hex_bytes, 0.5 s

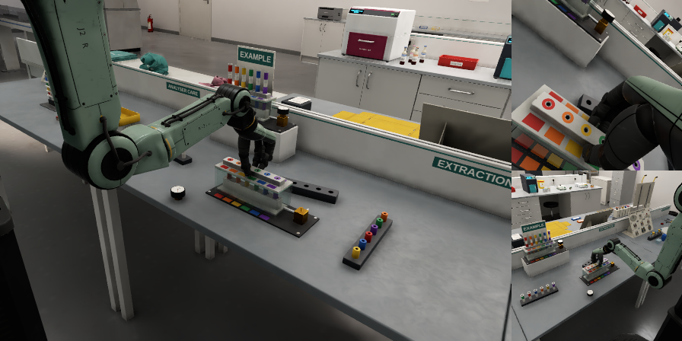R 17 472 945, 0 100 0, 60 0 80, 27, tips 19 34 148, 30 80 149, 8 80 150, -13 51 67. Base. Camera 587, 2 45 89, 100 -5 0

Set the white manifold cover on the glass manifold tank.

7FF7FD5C1800800800A6F7FE79780380284C8028018507FE8007E085C800800800
